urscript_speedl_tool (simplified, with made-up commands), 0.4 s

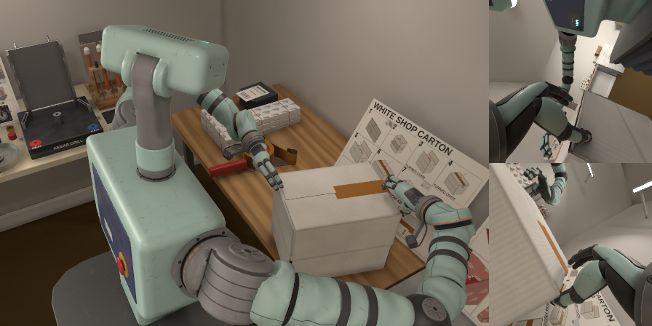R 370 777 799, -3 81 59, -43 -54 72, 61, tips 12 2 104, 18 76 105, 3 75 105. L 76 775 852, 51 71 -50, -9 61 78, 62, tips 14 -2 104, 17 -76 105, 4 -76 106. Base. Camera 997, 0 64 77, 100 0 0

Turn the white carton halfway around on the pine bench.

right: speedl(in_tool([0.161, -0.060, -0.085, -0.06, 0.27, -0.26]), a=5)
right: rq_move(65)
right: set_thumb([0.000, 0.000, 0.000])
right: set_index([0.000, 0.000, 0.000])
right: set_middle([0.000, 0.000, 0.000])
left: speedl(in_tool([-0.128, 0.100, -0.020, -0.09, -0.22, -0.10]), a=5)
left: rq_move(61)
left: set_thumb([0.000, 0.000, 0.000])
left: set_index([0.000, 0.000, 0.000])
left: set_middle([0.000, 0.000, 0.000])
set_base([0.000, 0.000, 0.000])
